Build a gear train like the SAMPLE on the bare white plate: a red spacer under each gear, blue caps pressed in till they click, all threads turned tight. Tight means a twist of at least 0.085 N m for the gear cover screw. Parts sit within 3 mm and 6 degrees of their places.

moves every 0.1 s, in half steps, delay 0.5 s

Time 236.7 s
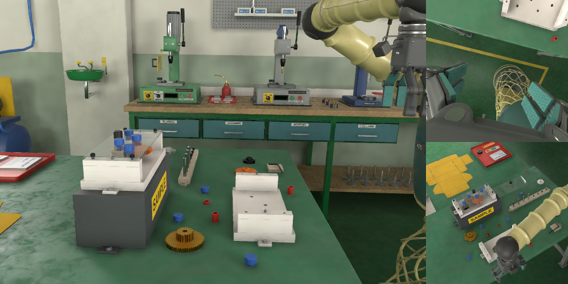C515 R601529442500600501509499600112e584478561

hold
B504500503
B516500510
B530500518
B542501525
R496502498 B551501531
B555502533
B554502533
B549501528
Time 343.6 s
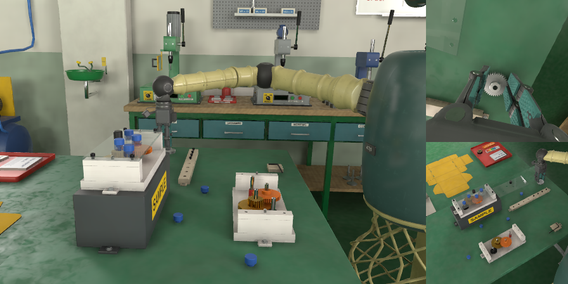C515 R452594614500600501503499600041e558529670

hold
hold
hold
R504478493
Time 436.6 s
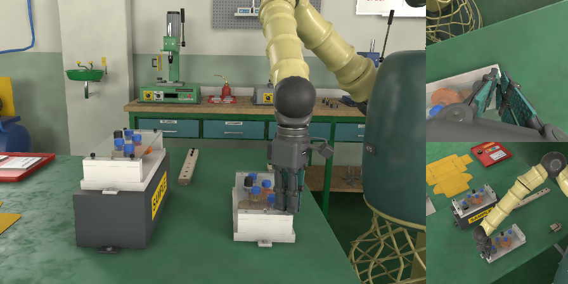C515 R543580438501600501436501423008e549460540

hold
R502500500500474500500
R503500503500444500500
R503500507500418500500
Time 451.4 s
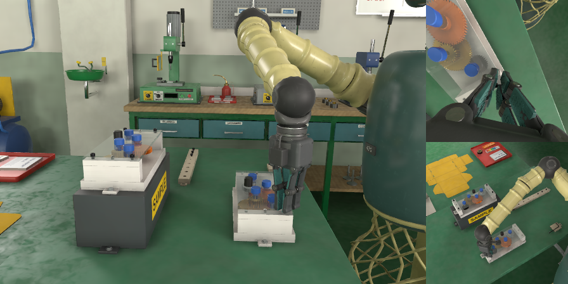C515 R543580441500600500567500426009e530484554

R502498492502590500500
R502498492500598502500e541444472
R499498494500600502500e545442471
R497498493502600500500
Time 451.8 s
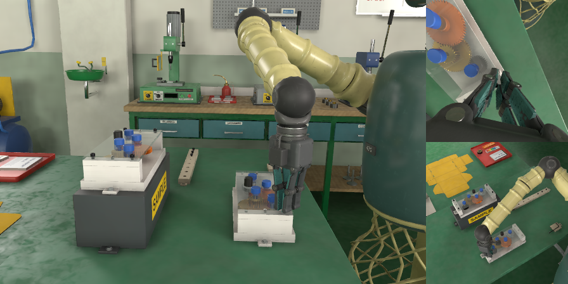C515 R543580441501600500562500421009e530483553

R497498493502598500500
R497498495500580500500
R497496497500558500510
R498496500500532500508
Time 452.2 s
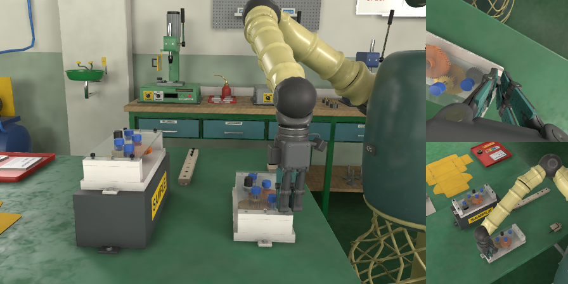C515 R543581439501600500503500400009e537473548

R500498500
R500500500500502502500
hold
hold
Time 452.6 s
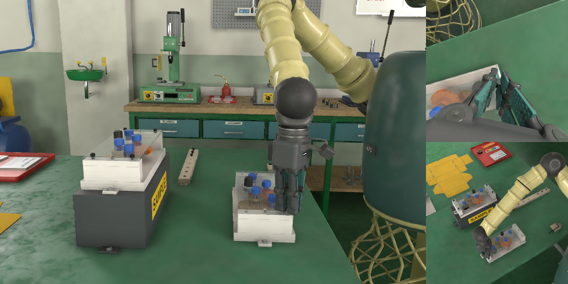C515 R543581438501600500437501422008e546464542

hold
hold
R500478500
R500454502500498500514
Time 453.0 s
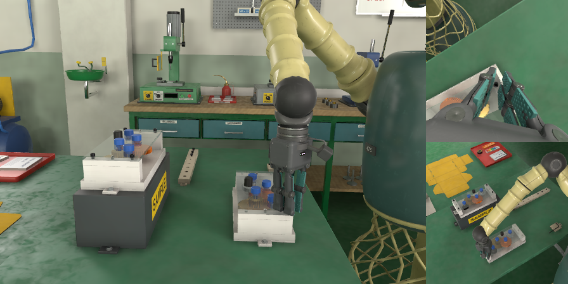C515 R542580438500600500426500433017e548461541

R494438519500496500500
R485436540502492500500
R473458566500484498500
R466488587500476498500
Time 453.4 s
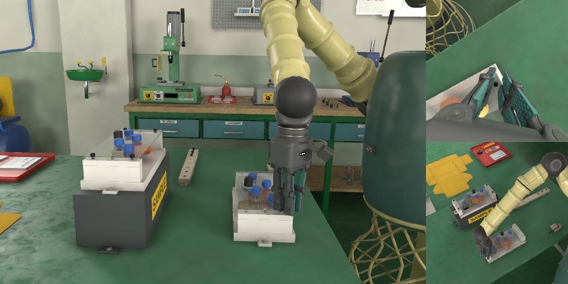C515 R542580438500600500426500432017e548461541

R462508598500474500500
R462514598500476500500
R462514596502476500500
R462514596502474500500
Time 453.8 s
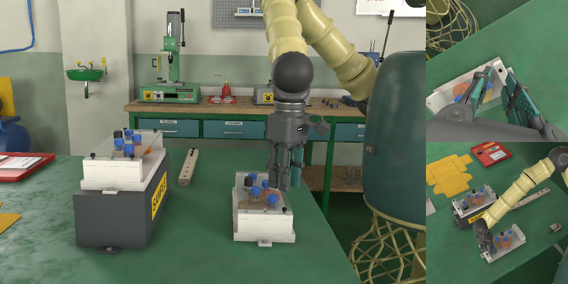C515 R540567444500600500430500429031e550456549

R462516596502474500500
R462516598502476500500
R461514598502476500500
R462512596500476500500
